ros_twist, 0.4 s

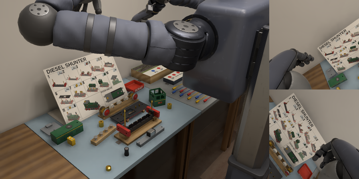R 481 -112 417, 5 -17 -98, 96 28 0, 29, tips 15 16 124, 16 76 125, 6 44 75, -10 40 67, -21 39 60. L 479 168 531, 0 0 -100, -100 0 0, 96, tips 15 12 123, 21 -106 124, 4 -106 125, -13 -107 122, -28 -104 102. Base. Camera -257 766 774, 58 -66 -48, -75 -66 0

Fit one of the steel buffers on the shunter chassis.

right_twist: {linear: {x: -0.004, y: 0.166, z: -0.168}, angular: {x: -0.33, y: -0.14, z: 0.58}}
right_gripper: {position: 0.015}
right_thumb: {thumb_x: 0.000, thumb_y: 0.013, thumb_z: -0.001}
right_index: {index_x: -0.001, index_y: -0.018, index_z: -0.001}
right_middle: {middle_x: 0.000, middle_y: 0.000, middle_z: 0.000}
right_ring: {ring_x: 0.000, ring_y: 0.000, ring_z: 0.000}
right_little: {little_x: -0.001, little_y: 0.001, little_z: -0.003}
left_twist: {linear: {x: 0.000, y: 0.000, z: 0.000}, angular: {x: 0.00, y: 0.00, z: 0.00}}
left_gripper: {position: 0.096}
left_thumb: {thumb_x: 0.000, thumb_y: 0.000, thumb_z: 0.000}
left_index: {index_x: 0.000, index_y: 0.000, index_z: 0.000}
left_middle: {middle_x: 0.000, middle_y: 0.000, middle_z: 0.000}
left_ring: {ring_x: 0.000, ring_y: 0.000, ring_z: 0.000}
left_little: {little_x: 0.000, little_y: 0.000, little_z: 0.000}
cmd_vel: {linear: {x: 0.000, y: 0.000}, angular: {z: 0.000}}
